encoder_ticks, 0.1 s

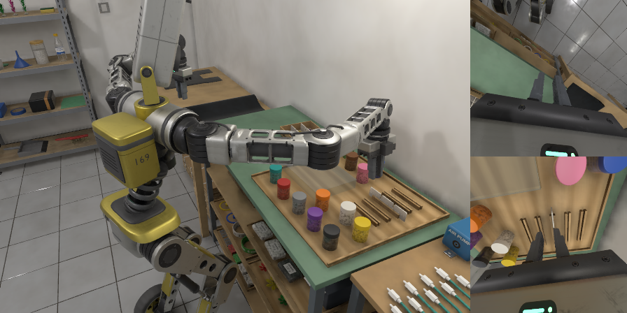R joints 92 62 -91 66 -98 96 -71, 483 -511 107, -5 -16 -99, 96 -28 -1, 21. L joints 104 65 -73 124 -67 111 -115, 319 250 236, 0 0 -100, 0 100 0, 18. Torso joints 343. Base. Camera -414 -837 705, 58 63 -51, 71 -70 -5
3100,2758,1017,2798,928,3135,1244,21,3228,2785,1222,3463,1285,3307,739,18,343,0,0,2048

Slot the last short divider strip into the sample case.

3066,2730,1016,2731,921,3101,1268,21,3228,2786,1222,3464,1285,3307,738,18,343,0,0,2048
